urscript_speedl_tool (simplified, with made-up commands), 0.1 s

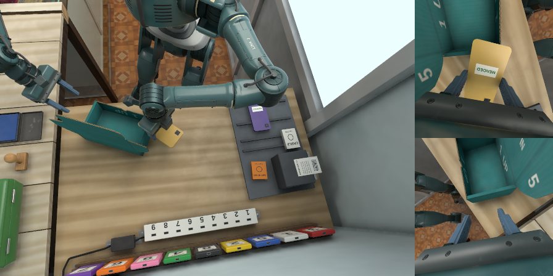R -408 733 363, 46 88 -13, -27 0 -96, 60. L -94 728 273, -1 100 0, 56 0 83, 70. Base. Camera 836, 8 95 31, 100 -9 0

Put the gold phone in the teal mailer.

right: speedl(in_tool([0.000, 0.000, 0.000, 0.00, 0.00, 0.00]), a=5)
right: rq_move(116)
left: speedl(in_tool([0.175, -0.053, -0.002, -0.01, -0.01, -0.49]), a=5)
left: rq_move(112)
set_base([0.000, 0.000, 0.00])
